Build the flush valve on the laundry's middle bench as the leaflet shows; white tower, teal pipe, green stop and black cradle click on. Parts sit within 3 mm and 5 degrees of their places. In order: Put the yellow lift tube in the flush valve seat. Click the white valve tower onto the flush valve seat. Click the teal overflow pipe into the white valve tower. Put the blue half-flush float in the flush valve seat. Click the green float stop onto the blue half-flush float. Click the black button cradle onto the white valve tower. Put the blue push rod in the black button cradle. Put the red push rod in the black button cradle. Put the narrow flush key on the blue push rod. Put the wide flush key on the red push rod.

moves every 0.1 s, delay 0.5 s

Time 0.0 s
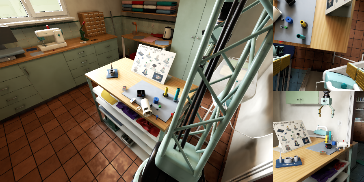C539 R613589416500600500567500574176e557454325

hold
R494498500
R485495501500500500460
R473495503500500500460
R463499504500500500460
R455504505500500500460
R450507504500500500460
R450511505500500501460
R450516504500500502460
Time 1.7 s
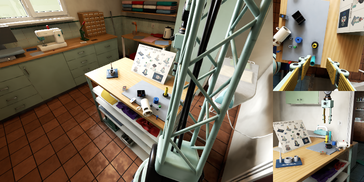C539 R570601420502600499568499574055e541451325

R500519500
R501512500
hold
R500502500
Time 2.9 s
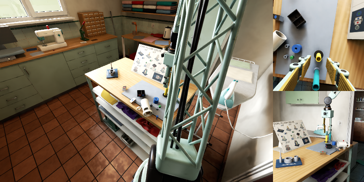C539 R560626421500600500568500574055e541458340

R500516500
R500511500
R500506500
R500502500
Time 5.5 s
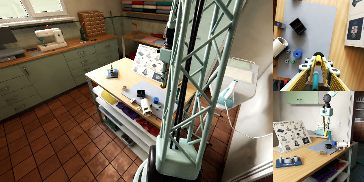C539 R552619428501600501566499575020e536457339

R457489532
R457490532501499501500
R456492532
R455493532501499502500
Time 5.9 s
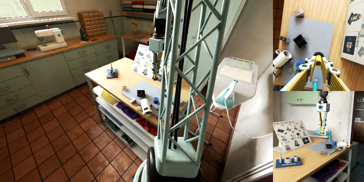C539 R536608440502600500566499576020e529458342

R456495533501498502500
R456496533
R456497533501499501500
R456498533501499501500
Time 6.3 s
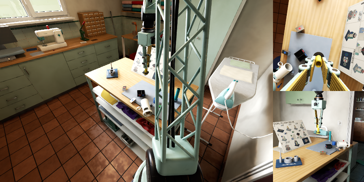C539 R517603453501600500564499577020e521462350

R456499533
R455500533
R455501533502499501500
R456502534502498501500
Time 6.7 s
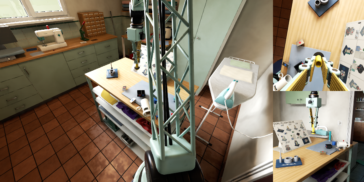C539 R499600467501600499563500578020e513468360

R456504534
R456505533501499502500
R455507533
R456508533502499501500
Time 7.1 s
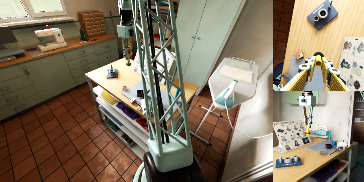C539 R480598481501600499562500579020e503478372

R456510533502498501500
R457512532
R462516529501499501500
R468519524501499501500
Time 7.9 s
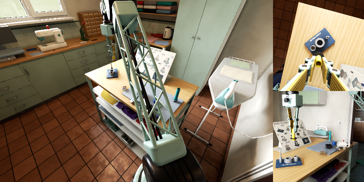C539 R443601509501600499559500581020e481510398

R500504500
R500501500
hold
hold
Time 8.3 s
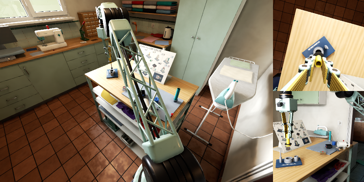C539 R434609516501600499558500581020e475526406

R501512499
R502524498500499500500
R502534498
R501534499
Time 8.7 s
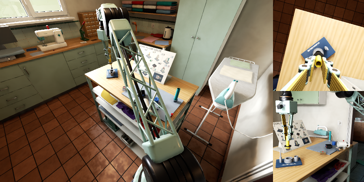C539 R433612516500600500558500581020e475525406

R500530500
R500522500
R500514499
R500510500
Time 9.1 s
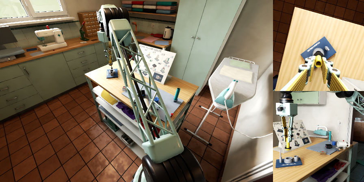C539 R433617516500600500558500582020e475525406

R500509500
R500509500
R500506500
R500502500
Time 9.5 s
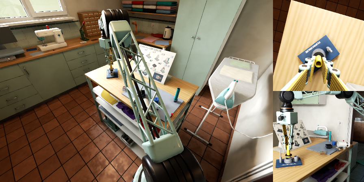C539 R434630516500600500557500582020e475527407

hold
hold
R500501500500500500516
hold
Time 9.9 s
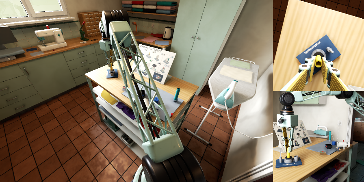C539 R434634515500600500557500582020e474527407

hold
hold
hold
hold
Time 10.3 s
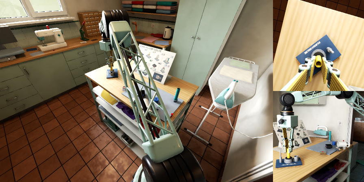C539 R434635515500600500557500582020e475527407

R500489500
R501478499
R503466496499502499500
R506463492498504497540
R514466480497506494540
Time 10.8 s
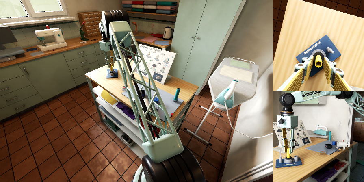C539 R434635515500600500557500582036e474527407

R524472467496509491540
R530480460495511490540
R531486458494511489540
R532490457493510489531
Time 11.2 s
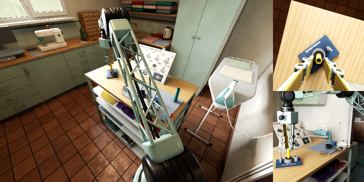C539 R434627515500600500558500581036e475524405

R532492456492510490500
R533494456492511490500
R533496456491511490500
R533497455491510491500
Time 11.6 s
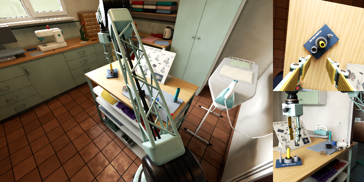C539 R441615505508600497566497575054e477512398

R533499456491510491500
R532499455490511491500
R532501456490511491500
R533502456490511492500
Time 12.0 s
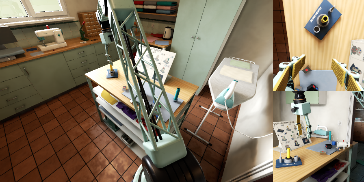C539 R456611484521597486577492563092e480500389

R532503455490510493500
R532505456489510493500
R532506456489511493500
R532508457489511493500
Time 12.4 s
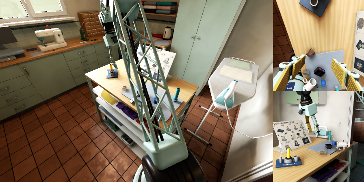C539 R470610465528592473585489552092e484493384

R533509456489511494500
R531511457489510494500
R531514458489510495500
R529519459489511495500
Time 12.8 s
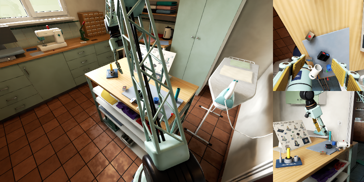C539 R483611446532585458591486540092e490488381

R529522461489511495500
R523526468491509496500
R517528476492507498500
R511526484494505499500
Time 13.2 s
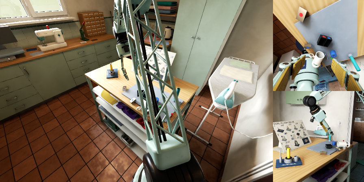C539 R496615428531576443595483528092e496486381

R507522490497503499500
R503514493
R501507495
R501502497
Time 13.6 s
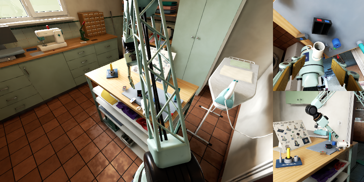C539 R508624412525566429597480516092e503490386

hold
R500500500
hold
hold
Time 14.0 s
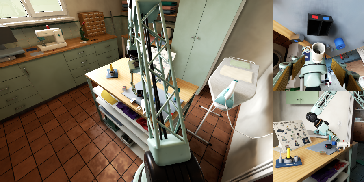C539 R511634406522561424597480512092e505495391

R500498500
R501496501500499500500
hold
hold
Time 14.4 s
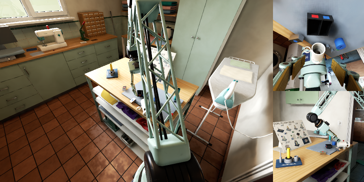C539 R511634406523561424597480512092e505495391

R500500500
hold
R500501499
R501506496
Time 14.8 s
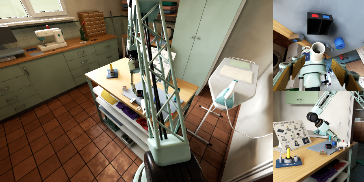C539 R512633406523562425597480513092e505494391

R503512493
R504518490
R504521489500500499480
R503521489
R503520490
R503516491
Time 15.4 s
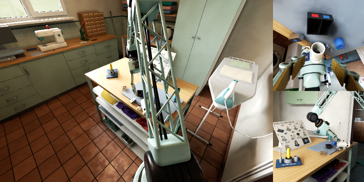C539 R512634405523562425597480513092e505494391

R502512494
R501507495
R501505497
hold
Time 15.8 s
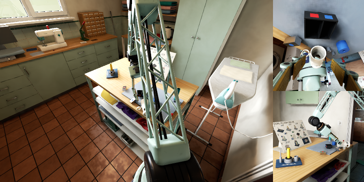C539 R513641401524561424597479513089e505498394

hold
hold
R500500500500500501460
R500500500500500500460
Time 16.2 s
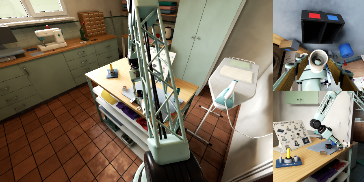C539 R514648397524561424597479513072e505500395

R500500500500500500460
R499500500500500500460
R500500500500500500460
R500500500500500500490
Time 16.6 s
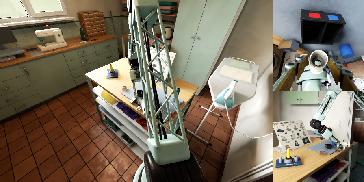C539 R514649397524561425597479513072e505500395

R500500500500500500490
R500500500500500500490
hold
hold
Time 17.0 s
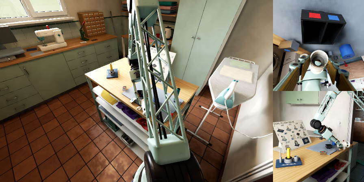C539 R514649397524561425597479513056e505500395

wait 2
R500490500
R500478501501499500500
R497465504504496501500
R494458509505493501500
R489455516507490501500
R486457523508487502500
R483462527509485503500
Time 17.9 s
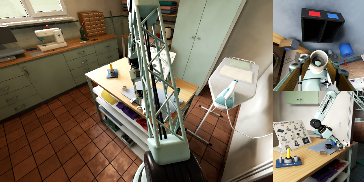C539 R514647397524561424597479513056e505499394

R481469530510485503500
R479474532510485504500
R479478533510485504500
R479480533510485505500
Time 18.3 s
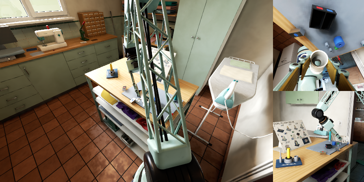C539 R511628403530569435595480522056e503485381

R479483533510484507500
R479484534510484508500
R478487535510485508500
R477488535510485508500
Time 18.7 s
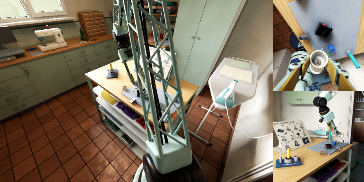C539 R503615416538580453589481540056e498475368

R478489534509484509500
R478490535509484510500
R477491536508485510500
R477492535508485511500
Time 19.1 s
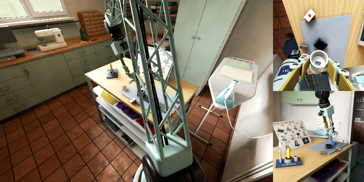C539 R494608430539588473580482557056e495470360

R477493535508485511500
R478493535507484512500
R477494535506484512500
R478495535505485512500
